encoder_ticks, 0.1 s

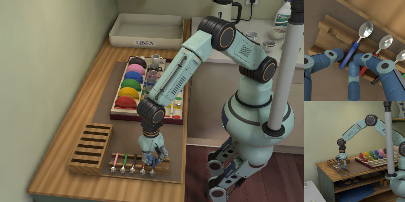R joints -44 41 85 -5 50 47, 406 399 47, 0 0 -100, 100 1 0, 13, tips 0 -28 147, 7 3 147, -7 3 147. Torso joints 304. Base. Camera 315 1126 940, 9 -77 -63, -99 -12 0
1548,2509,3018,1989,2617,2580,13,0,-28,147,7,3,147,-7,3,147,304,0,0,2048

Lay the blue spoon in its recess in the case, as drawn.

1549,2518,3020,1988,2605,2581,0,0,-22,147,4,2,147,-3,2,147,304,0,0,2048
